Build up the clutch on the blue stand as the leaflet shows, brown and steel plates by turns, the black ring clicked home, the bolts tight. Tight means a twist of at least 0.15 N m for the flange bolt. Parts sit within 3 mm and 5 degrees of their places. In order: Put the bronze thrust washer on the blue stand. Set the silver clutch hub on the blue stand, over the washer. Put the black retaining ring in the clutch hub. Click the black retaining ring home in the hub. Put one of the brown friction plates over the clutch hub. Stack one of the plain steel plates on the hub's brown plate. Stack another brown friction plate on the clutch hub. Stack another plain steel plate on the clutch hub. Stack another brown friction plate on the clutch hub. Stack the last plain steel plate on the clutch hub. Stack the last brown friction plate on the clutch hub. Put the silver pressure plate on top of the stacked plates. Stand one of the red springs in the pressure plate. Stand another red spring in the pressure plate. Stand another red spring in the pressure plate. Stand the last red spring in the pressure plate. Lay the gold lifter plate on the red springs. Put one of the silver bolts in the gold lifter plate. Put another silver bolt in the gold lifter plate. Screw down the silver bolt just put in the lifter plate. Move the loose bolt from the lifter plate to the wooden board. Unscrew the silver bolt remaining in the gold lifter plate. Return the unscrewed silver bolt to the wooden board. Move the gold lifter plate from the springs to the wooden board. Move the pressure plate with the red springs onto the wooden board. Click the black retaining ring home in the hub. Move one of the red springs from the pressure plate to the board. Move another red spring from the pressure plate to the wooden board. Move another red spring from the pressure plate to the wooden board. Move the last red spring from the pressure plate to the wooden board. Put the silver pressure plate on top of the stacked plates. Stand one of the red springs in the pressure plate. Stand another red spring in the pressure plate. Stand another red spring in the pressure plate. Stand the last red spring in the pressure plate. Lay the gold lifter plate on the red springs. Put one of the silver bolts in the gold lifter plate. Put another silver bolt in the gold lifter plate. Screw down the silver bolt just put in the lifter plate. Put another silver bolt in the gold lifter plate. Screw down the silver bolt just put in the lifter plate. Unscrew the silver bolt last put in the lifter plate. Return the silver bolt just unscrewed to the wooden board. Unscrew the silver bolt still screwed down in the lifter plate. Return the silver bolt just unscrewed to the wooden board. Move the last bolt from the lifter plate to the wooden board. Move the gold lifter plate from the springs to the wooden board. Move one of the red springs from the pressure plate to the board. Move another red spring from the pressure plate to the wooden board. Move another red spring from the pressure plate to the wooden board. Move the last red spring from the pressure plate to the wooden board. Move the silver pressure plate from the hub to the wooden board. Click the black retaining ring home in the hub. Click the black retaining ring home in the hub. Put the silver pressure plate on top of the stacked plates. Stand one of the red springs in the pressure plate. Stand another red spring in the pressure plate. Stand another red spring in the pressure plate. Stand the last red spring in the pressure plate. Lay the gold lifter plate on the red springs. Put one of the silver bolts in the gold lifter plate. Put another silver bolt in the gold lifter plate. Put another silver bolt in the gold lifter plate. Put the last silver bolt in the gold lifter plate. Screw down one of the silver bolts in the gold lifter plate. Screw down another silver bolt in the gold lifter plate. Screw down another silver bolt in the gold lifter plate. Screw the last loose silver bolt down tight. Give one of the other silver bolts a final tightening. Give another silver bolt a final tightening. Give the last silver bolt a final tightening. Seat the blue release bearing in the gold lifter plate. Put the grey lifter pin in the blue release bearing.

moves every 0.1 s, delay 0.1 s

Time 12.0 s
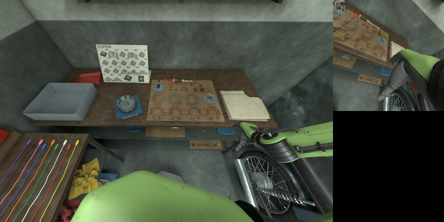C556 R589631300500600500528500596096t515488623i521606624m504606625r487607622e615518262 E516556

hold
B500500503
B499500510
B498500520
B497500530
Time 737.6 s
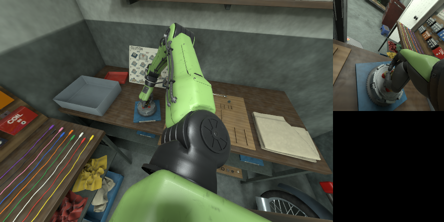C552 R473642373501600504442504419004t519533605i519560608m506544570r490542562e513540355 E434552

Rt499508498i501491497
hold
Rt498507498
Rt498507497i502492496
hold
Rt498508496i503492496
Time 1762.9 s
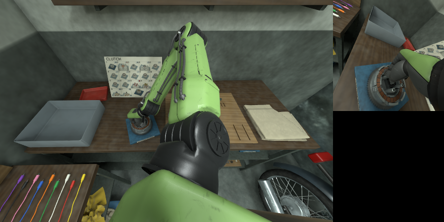C552 R460642336499600501408499539000t525552619i517553624m507544563r490543556e525540355 E434552

Rt495518490m500501500
Rt489490506i499506502m500499511r500497510
Rt490490505i500501501
Rt492503499i502488495m500499507r500498506
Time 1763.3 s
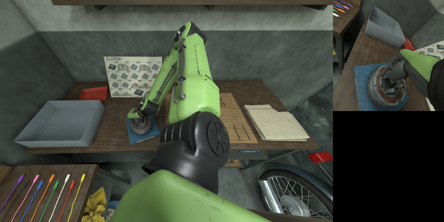C552 R460642335499600501408499539000t524551621i516555625m507543568r490541561e524540355 E434552

Rt495517490i506471485m500501498r500501498
R501500501t496523486i507467481m500500497r500500497
Rt496522487m500500497r500500497
Rm500500497r500500497
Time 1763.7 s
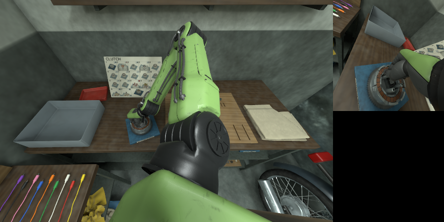C552 R460642335499600501408499539000t525553620i516554624m507544570r490541562e524540355 E434552

Rm500500497
Rm500500497r500501497
Rt494519488i506471483m500500497r500501497
Rt494511493i504479490m500500497
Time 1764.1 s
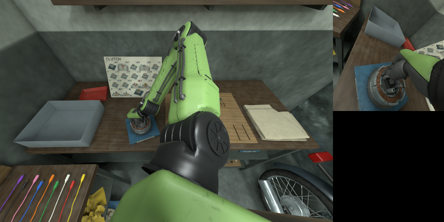C552 R460642335499600501408499539000t525553620i517553624m507544567r490541558e524540355 E434552

R501499499t493503497i502487495m500500497r500501497
R501498499t492495501i500495499m500500497
R502497500t492490502i499501501m500500497r500501498
R501497500t492490503i498505502m499500511r500498511
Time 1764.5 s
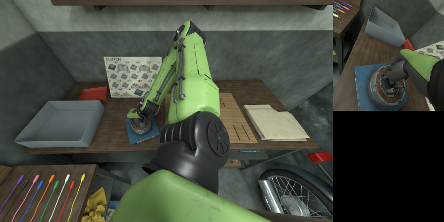C552 R459642335499600501408499539000t523550620i516554625m507544563r490542555e523540355 E434552

R501497500i499504501
R502496501t494491503
R502496502t495493503i500499500
R501496501i500499500
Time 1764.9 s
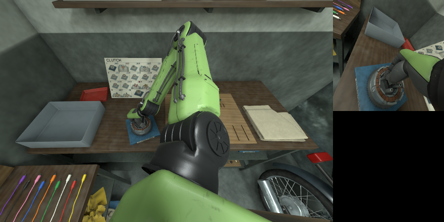C552 R460642335499600501408499539000t518541623i516558626m506544574r490540566e523540355 E434552

R500496499t499500501
R499496499t499502500i500499499
R499496500t499503501
R500497500t499503500
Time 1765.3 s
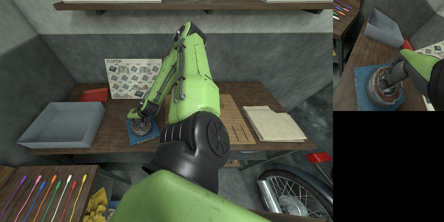C552 R460642335499600501408499539000t516540624i516557626m506544574r490540566e523540355 E434552

R501498500i501496499
R500499500t501515493i503481493m500500498r500500498
Rt503526486i506470485m500500497r500500497
Rt505530483i507468482m500500497r500500497
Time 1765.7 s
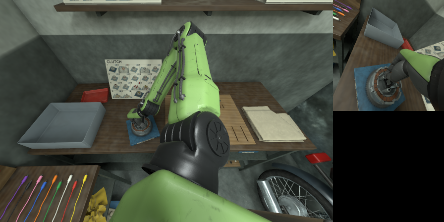C552 R460642335499600501408499539000t515543624i516553625m506544573r490540565e523540355 E434552

Rt504522489i505477488m500500497r500500497
Rt503512494i503486494m500500497r500500497
Rt501503498i501494498m500500497r500500497
Rt501500498i500498499
Rt500492500i499506501m500500501r500500501
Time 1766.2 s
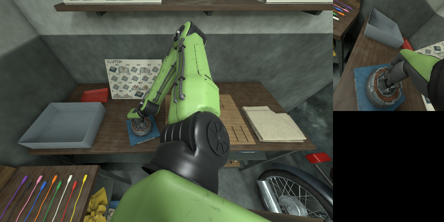C552 R460642335499600501408499539000t515543623i518552625m506544569r490540561e523540355 E434552

Rt500482501i498518502m500499505r500500504
Rt500478501i498522501m500500502r500500506
Rt500483501m500500502
Rt500492500m500500502
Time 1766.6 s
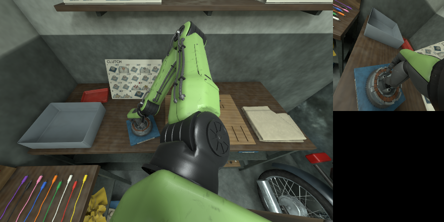C552 R460642335499600501408499539013t515527624i516567627m506543572r490540564e523540355 E434552

Rt500498500m500500502
Rt500501500m500500502
Ri500499500
hold
Rt500501501
hold
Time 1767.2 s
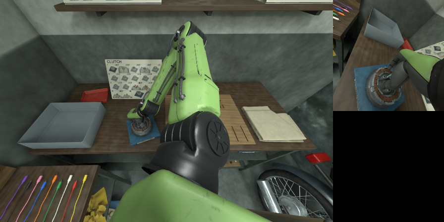C552 R460642335499600501408499539023t515520624i515574626m506544574r490540566e523540355 E434552

hold
R500498500
R500493500e502494500
R500486499e502488500
R500484499e501485500
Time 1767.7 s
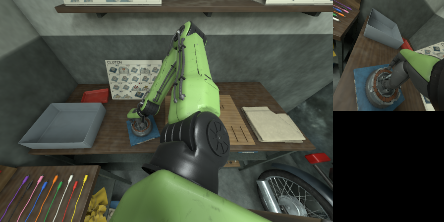C552 R459642335499600501408499539023t515521625i515574626m506544574r490540566e523540355 E434552

R500488500e501488500
hold
hold
hold
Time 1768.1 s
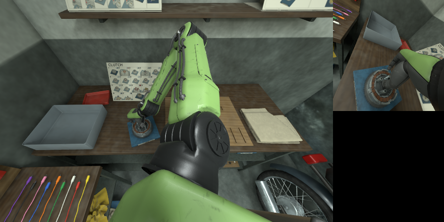C552 R460642335499600501408499539023t515521625i515574626m506544574r490540566e523540355 E434552

hold
hold
R499501500500496500500t500499500i500501500
R499504502500491500500
R499506504500487500500
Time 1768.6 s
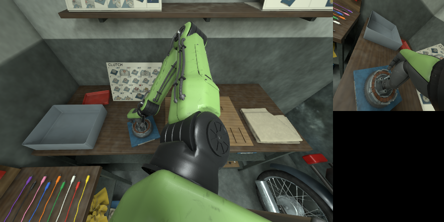C552 R459642335499600501407499537023t515521625i515575626m506544574r490540566e524540355 E434552

R498507505500484499500
R498507505500483499500i499499500
R499507505499482500500
R501506505499482500500i500499500
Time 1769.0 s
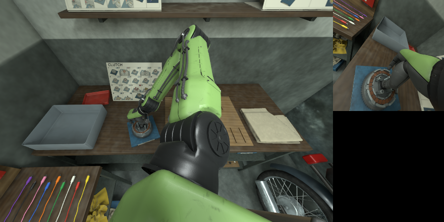C552 R459645337500600501401500516024t515520625i515575626m506544574r490540566e527542355 E434552

R502505505500482500500
R503504506500482500500
R503504506500482500500
R504504505500484500500
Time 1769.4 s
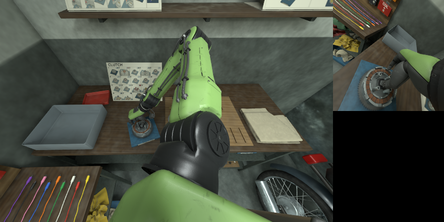C552 R460648340500600500401500488024t515520625i515575626m506544574r490540566e528543355 E434552

R506504504499486499500
R506503503499489499500
R504502502500492500500
R503501501500495500500
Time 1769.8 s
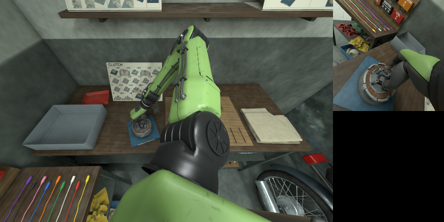C552 R462649341500600499406500467024t515520625i515575626m506544574r490540566e526542355 E434552

R502501500500497500500
hold
R500500500
hold
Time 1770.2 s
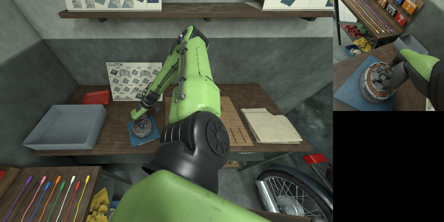C552 R463650342500600499407500462024t515520625i515575626m506544574r490540566e526542355 E434552

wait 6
R500501500
R500502500
R500503500
R500503500
R500504500
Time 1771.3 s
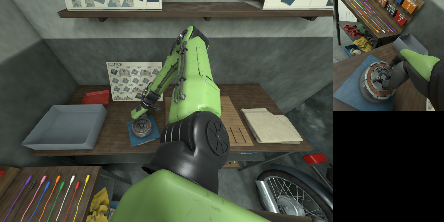C552 R463650342500600499407500462024t515520625i515575626m506544574r490540566e526542355 E434552

R500504499
R500504499
R500504500
R500505500
